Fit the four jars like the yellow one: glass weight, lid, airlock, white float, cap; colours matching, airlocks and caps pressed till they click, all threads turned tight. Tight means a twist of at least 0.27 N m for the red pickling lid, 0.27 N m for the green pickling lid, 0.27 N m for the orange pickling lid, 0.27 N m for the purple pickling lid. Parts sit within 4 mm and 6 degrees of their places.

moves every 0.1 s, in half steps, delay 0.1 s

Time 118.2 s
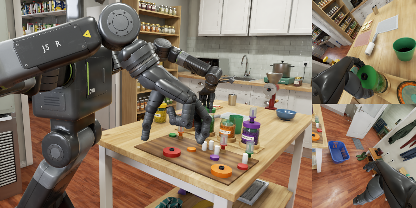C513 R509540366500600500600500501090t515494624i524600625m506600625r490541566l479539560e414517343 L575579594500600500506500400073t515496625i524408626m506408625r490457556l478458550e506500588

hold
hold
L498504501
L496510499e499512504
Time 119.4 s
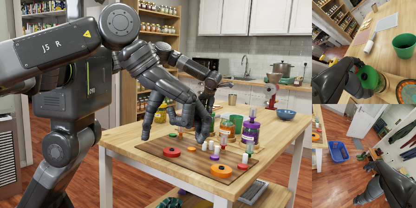C513 R509540366500600500600500501090t515494624i524600625m506600625r490541566l479539560e414517343 L575585594500600500506500400073t515496625i524408626m506408625r490457556l478458550e506505589

hold
L498502501500506500500
L498502501500540500500
L499502502499576498500
L499504502499596498500
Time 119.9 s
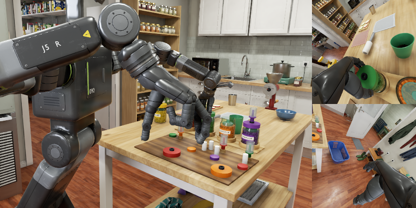C513 R509540366500600500600500501090t515494624i524600625m506600625r490541566l479539560e414517343 L575585594500600500496500400073t515496625i523408626m506408625r490457556l478458550e504505591

L499504502500602500500
L499504502500604500500
L500506500500604500500
L500506500499602498500
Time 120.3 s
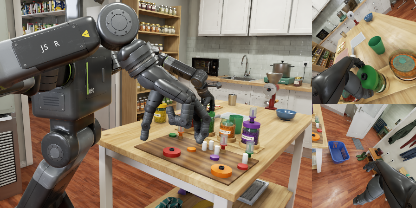C513 R508540366500600500600500501090t515494624i524600625m506600625r490541566l479539560e414517343 L575585595500600499427499432073t515496625i523408626m506408625r490457556l478458550e485511606

L500506500499602498500
L500506500498600499500
L501506496489588499500
L502504493480576501500
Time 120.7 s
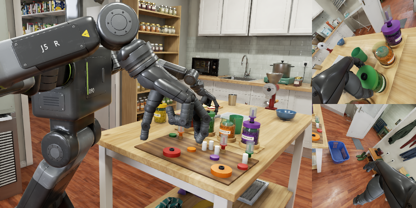C513 R508540366500600500600500501090t515494624i524600625m506600625r490541566l479539560e414517343 L575585595499600498400499495073t514496624i523408626m506408625r490457556l478458550e477515609

L500504492481574505500
L498504492490592503500t505467496
L499506496505614495500
L501508502514634484500
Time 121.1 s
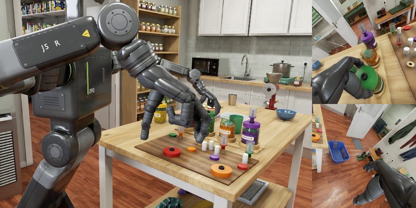C513 R509540366500600500600500501090t515494624i524600625m506600625r490541566l479539560e414517343 L575585594494599491414499550073t514496624i523408626m506408625r490457556l478458550e487515605

L502508499510628483500
L499506498504580491500
L499506496499532498500
hold
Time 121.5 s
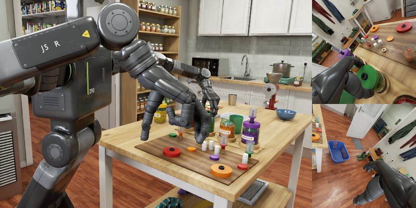C513 R509540366500600500600500501090t515494624i524600625m506600625r490541566l479539560e414517343 L576585595500600500467500594073t517497624i523408626m506409625r490457556l478458550e502519594

Lt500466496
L500500500500500500500t499473498i499513500m500513499
L498500501t500490500i500505500m500505500
Lt500501500i500499500m500499500
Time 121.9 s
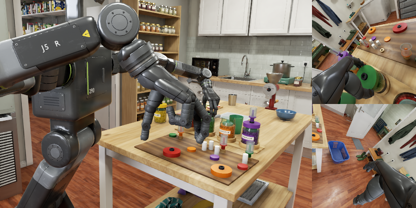C513 R509540366500600500600500501090t515494624i524600625m506600625r490541566l479539560e414517343 L576585595500600500468500595073t517497624i523408626m506409625r490457556l478458550e502519594

Lt500501500i500499500
L498496501t500501500i500498500m500498500
L498494501t500501500i500498500m500498500e497508503
L498492499500496500500t500505500i500495500m500495500r500501501l500500501e490508509
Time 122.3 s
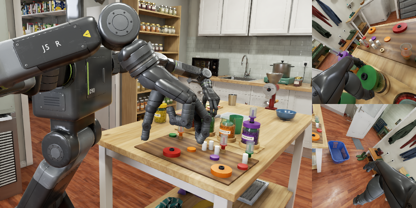C513 R509540366500600500600500501090t515494624i524600625m506600625r490541566l479539560e414517343 L576585595500600500468500595079t517500624i524406625m506406625r490457556l478458550e501519595

Re500500500 L498494501500468500500t499506500i500494500m500495500r500502503l500502504
L498496501500436500500t499504500i500497500m500497500r500503505l501503504
L496498501500418500500t499501500i500501500r500502506l500501503
L496494499499416498500r500500504l500500502
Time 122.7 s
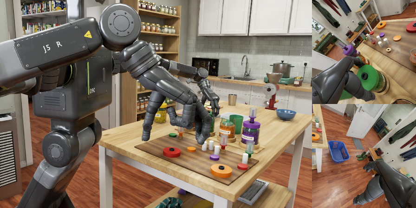C513 R509540366500600500600500501090t515494624i524600625m506600625r490541566l479539560e414517343 L575585595499600500442499581089t516505624i524401625m506402625r490459560l478460554e494519601

L498496499499420498500r500500502l500500502
L497498497500424500500t499499500r500500502
L499498496498428501500r500500502l500500502
L499498498498432501500r500500502
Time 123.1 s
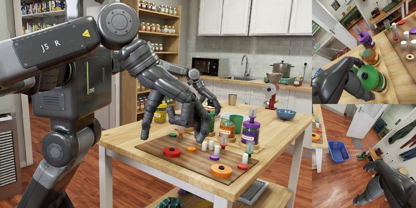C513 R509540366500600500600500501090t515494624i524600625m506600625r490541566l479539560e414517343 L575584595500600500405500532087t515504624i524402625m506402625r490460564l478460557e478517609

L500498500500430500500r500500502l501500502
L500500500500430500500
L500498500500430500500
L500498500500428500500l500500501
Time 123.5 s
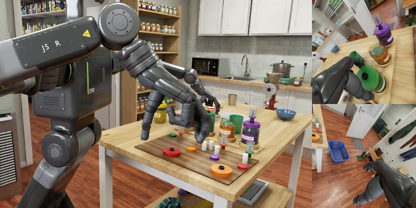C513 R509540366500600500600500501090t515494624i524600625m506600625r490541566l479539560e414517343 L575585595500600499400500490087t515504624i524402625m506402625r490460566l479460558e476517610

L502498499502418499500
Re499500498 L501498498502408499500e550488478
L501498498500398500500
Re499500498 L502496499500392500500e579482456
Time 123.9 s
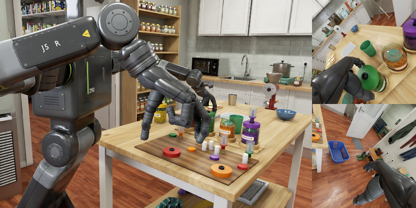C513 R509540366500600500600500501090t515494624i524600625m506600625r490541566l479539560e414517343 L575584595500600499423500437087t515504624i524402625m506402625r490460566l479460559e482516607

L500500500501388502500
L500496500501388502500
L497498497501386502500e584500429
L497500497501388502500
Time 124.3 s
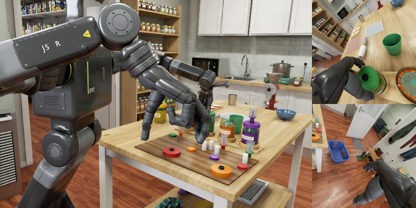C513 R509540366500600500600500501090t515494624i524600625m506600625r490541566l479539560e414517343 L575584595501600499490499400087t515504624i524402625m506402625r490460566l479460559e498514597

L499500496501390502500e579508418
L499498498499394502500
L499496498498424501500
L498500499498464501500
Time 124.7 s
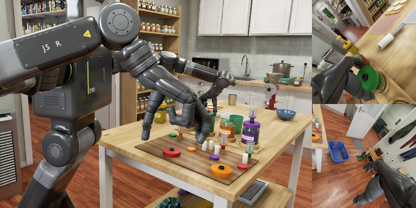C513 R509540366500600500600500501090t515494624i524600625m506600625r490541566l479539560e414517343 L575584594500600499565499424087t515504624i524402625m506402625r490460566l479460559e515517579

L496498501500492500500
hold
Lt500498500i500501500m500501500
Lt500494500i500505500m500505500
